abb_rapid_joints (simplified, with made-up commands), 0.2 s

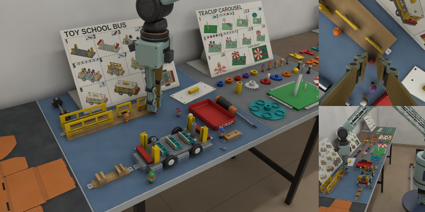R joints 62 45 89 0 46 -9, 431 -763 43, 0 0 -100, -81 -59 0, 24. Torso joints 22. Base. Camera 860 -19 579, -44 -72 -54, -86 51 2
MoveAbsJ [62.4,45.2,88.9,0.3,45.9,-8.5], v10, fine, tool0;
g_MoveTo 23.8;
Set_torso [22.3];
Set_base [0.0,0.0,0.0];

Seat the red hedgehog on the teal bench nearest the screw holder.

MoveAbsJ [62.3,45.2,89.0,0.3,45.8,-8.5], v10, fine, tool0;
g_MoveTo 14.8;
